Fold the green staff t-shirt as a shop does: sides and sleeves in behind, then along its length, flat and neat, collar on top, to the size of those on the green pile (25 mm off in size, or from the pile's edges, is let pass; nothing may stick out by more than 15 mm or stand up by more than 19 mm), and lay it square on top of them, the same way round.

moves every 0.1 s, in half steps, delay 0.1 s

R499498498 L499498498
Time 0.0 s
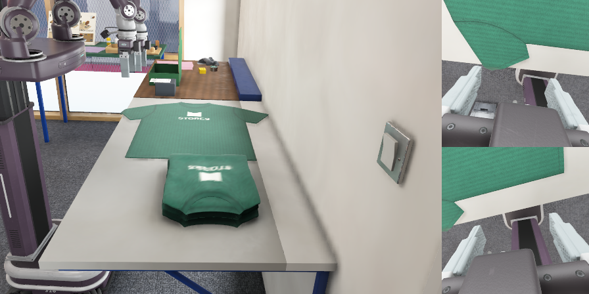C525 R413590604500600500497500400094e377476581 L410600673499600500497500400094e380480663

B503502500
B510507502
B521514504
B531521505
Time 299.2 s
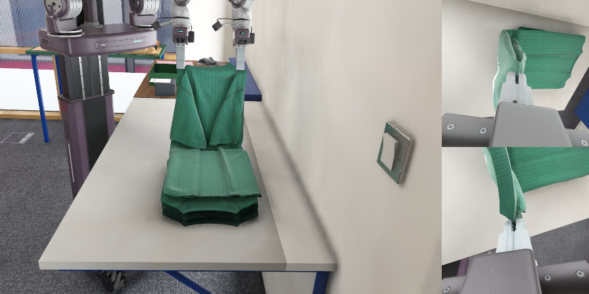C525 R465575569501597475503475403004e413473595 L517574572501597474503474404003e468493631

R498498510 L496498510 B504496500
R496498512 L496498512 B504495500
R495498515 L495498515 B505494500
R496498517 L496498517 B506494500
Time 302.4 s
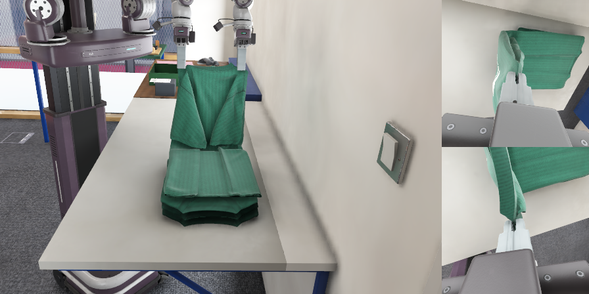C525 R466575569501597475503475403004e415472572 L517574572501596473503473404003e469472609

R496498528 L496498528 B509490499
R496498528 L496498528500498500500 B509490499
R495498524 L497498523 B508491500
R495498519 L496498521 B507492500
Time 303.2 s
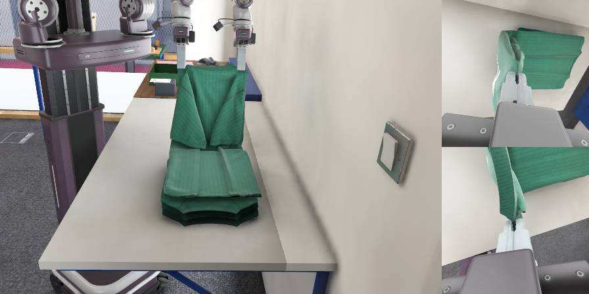C525 R466575569501597475503475403004e415473568 L517574572501596473504473404003e469470604

R496498512 L497496514 B504495500
R496498510 L496496510 B504496500
R495498509 L495496509 B503496500
R496498506 L496498506 B502497500
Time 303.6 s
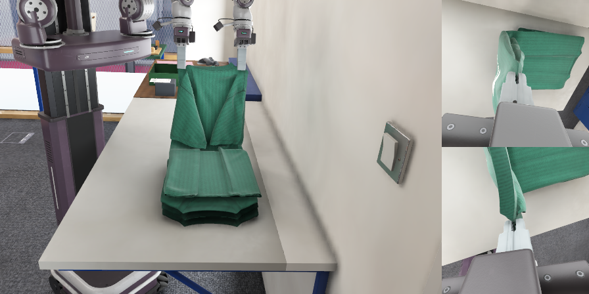C525 R466575569501597475503475403004e415474566 L517574572501596473504473404003e469470603

R497498503
R497498503 L497498503 B501500500
hold
L498498501
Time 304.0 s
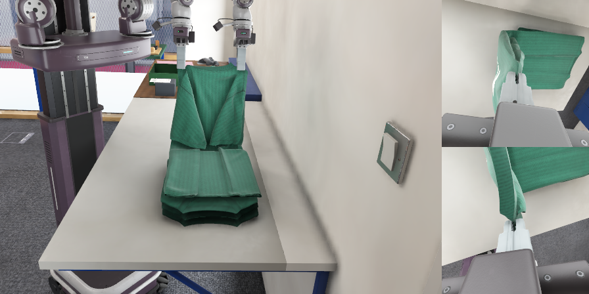C525 R466575569501597475503475403004e415474566 L517574572501596473504473404003e469470603

hold
hold
hold
hold
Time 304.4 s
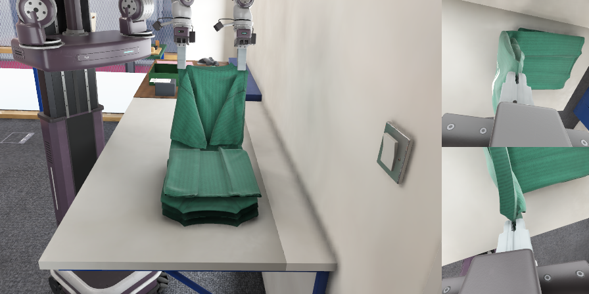C525 R466575569501597475503475403004e415474566 L518574572501596474504474404003e469470603

hold
hold
hold
hold
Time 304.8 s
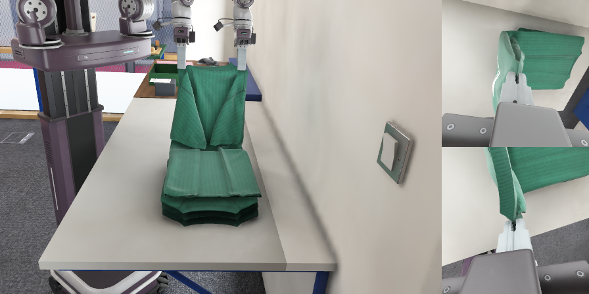C525 R466575569501597475503475403004e415474566 L518574572501596473504473404003e469470603

hold
hold
hold
hold
hold
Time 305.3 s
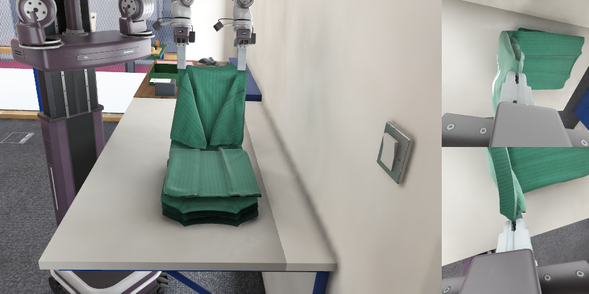C525 R466575569501597475503475403004e415474566 L518574572501596474504473404003e469470603

hold
R497494493 L497494493
R496488486 L497488484
R497484477 L498484475
R497482471 L498482468
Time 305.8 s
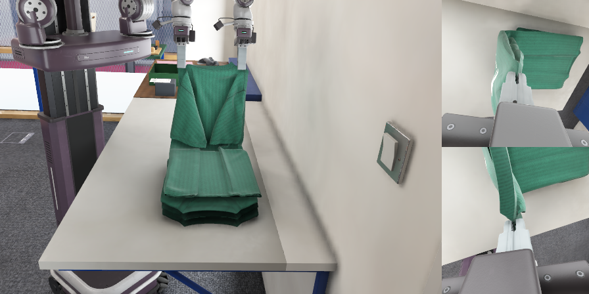C525 R466573567501597475503475403004e414473565 L518572569501596474504474404003e469470602

R498482464 L497482462500500500500
R498482460500500500500 L497484458
R498484455 L498486453502500499500
R500488452 L500488448
